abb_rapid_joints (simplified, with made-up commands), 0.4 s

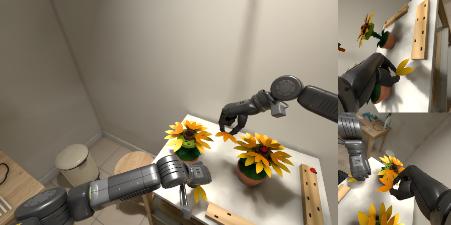R joints 68 84 -66 108 111 -59 -27, 396 -336 1051, -7 11 -99, 68 74 4, 2, tips 15 34 124, 16 58 125, 6 44 72, -10 41 64, -21 39 58. L joints 54 1 -86 93 43 -55 -5, 327 -207 875, 25 -4 -97, 5 100 -3, 1, tips 15 -35 124, 16 -59 125, 7 -44 72, -10 -41 64, -21 -39 57. Torso joints 362. Base. Head -16 39. Camera 76 -27 1465, 74 -21 -64, -28 -96 0
T_ROB_R: MoveAbsJ [67.6,83.6,-66.0,108.3,111.4,-59.3,-27.0], v10, fine, tool0;
T_ROB_R: g_MoveTo 2.1;
T_ROB_R: Set_thumb [14.6,34.1,124.0];
T_ROB_R: Set_index [15.8,58.3,125.2];
T_ROB_R: Set_middle [6.1,44.1,72.0];
T_ROB_R: Set_ring [-9.8,40.9,63.6];
T_ROB_R: Set_little [-21.5,39.2,57.9];
T_ROB_L: MoveAbsJ [54.1,1.0,-85.6,93.2,42.7,-55.2,-5.4], v10, fine, tool0;
T_ROB_L: g_MoveTo 1.3;
T_ROB_L: Set_thumb [15.2,-35.1,124.2];
T_ROB_L: Set_index [15.7,-59.0,125.1];
T_ROB_L: Set_middle [6.5,-43.9,72.0];
T_ROB_L: Set_ring [-9.7,-40.8,64.1];
T_ROB_L: Set_little [-21.5,-39.1,57.4];
Set_torso [362.4];
Set_base [0.0,0.0,0.0];
Set_head [-16.1,39.1];

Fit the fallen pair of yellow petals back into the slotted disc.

T_ROB_R: MoveAbsJ [67.6,83.7,-66.0,108.2,111.5,-59.4,-27.1], v10, fine, tool0;
T_ROB_R: g_MoveTo 0.2;
T_ROB_R: Set_thumb [15.0,35.9,123.5];
T_ROB_R: Set_index [15.6,56.7,124.7];
T_ROB_R: Set_middle [6.0,43.8,72.6];
T_ROB_R: Set_ring [-9.8,41.0,63.5];
T_ROB_R: Set_little [-21.3,39.1,57.8];
T_ROB_L: MoveAbsJ [56.4,-0.8,-87.0,92.6,63.6,-54.6,-22.4], v150, fine, tool0;
T_ROB_L: g_MoveTo 0.0;
T_ROB_L: Set_thumb [15.2,-37.1,123.7];
T_ROB_L: Set_index [15.8,-57.3,124.7];
T_ROB_L: Set_middle [6.5,-43.6,72.6];
T_ROB_L: Set_ring [-9.8,-40.9,64.1];
T_ROB_L: Set_little [-21.3,-39.1,57.2];
